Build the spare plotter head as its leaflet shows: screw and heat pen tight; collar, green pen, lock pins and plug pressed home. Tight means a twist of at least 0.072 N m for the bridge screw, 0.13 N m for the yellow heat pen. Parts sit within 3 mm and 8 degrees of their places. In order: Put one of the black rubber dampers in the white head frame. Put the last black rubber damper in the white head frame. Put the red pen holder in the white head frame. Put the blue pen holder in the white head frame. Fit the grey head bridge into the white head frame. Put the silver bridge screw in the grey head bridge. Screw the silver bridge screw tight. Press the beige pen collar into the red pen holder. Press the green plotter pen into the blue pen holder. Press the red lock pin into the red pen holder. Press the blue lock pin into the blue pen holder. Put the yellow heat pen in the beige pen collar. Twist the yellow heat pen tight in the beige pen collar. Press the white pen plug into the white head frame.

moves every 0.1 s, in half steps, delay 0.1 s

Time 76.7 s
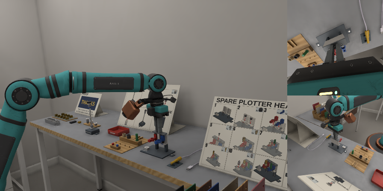C510 R512597537500600499551500414008

hold
hold
R496494498500500500515
R496494498500500500506
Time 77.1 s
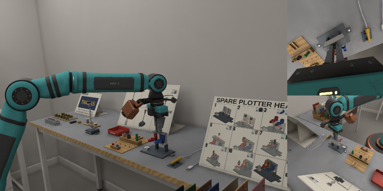C510 R512597537500600500549500413009

R497496501500492500500
R499500502500456500500
R499500502500414500500
R498498499500382500500
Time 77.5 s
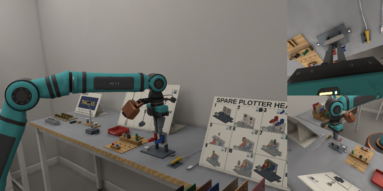C510 R512597537500600500560500420014

R498496499500370500500
R497496501500370500500
R497496501501370498500
R497496501501370498500
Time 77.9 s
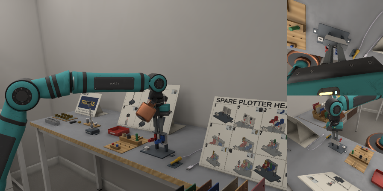C510 R512597537499600500598501482014

R498496499501368498500
R498498499498368499500
R497498501498370499500
R497498501501370498500
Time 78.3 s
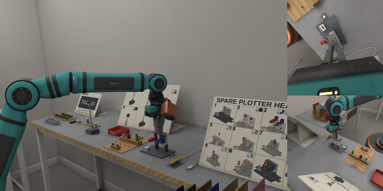C510 R512597536499600500582501557014

R497496501501370498500
R498496499501370498500
R497496501501370498500
R497498501500370500500
